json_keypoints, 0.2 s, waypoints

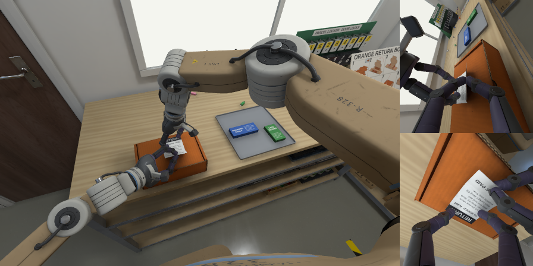R 509 -48 921, 17 12 -98, -58 81 0, 43, tips 0 -30 146, 0 30 146. L 438 -40 925, 54 -74 -40, -60 -1 -80, 0, tips 0 6 145, 0 -6 146. Base. Head -17 48. Camera 95 -22 1414, 64 -20 -75, -30 -96 0
{"right": {"points": [488.3, -62.5, 1038.5, 527.0, -73.6, 921.1, 490.3, -22.1, 921.2], "thumb": [0.0, -30.1, 145.9], "index": [0.0, 29.8, 146.5]}, "left": {"points": [372.5, 48.1, 973.5, 431.7, -40.3, 917.1, 443.7, -40.2, 933.1], "thumb": [0.0, 5.5, 145.2], "index": [0.0, -6.1, 146.0]}, "base": [0.0, 0.0, 0.000], "head": [-0.301, 0.839]}

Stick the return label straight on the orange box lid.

{"right": {"points": [486.9, -60.0, 1024.2, 525.9, -70.8, 906.9, 489.1, -19.3, 907.0], "thumb": [0.0, -30.2, 145.9], "index": [0.0, 29.9, 146.4]}, "left": {"points": [372.0, 48.0, 974.3, 431.2, -40.5, 918.0, 443.2, -40.3, 934.0], "thumb": [0.0, 2.5, 144.2], "index": [0.0, -1.1, 144.0]}, "head": [-0.300, 0.839]}
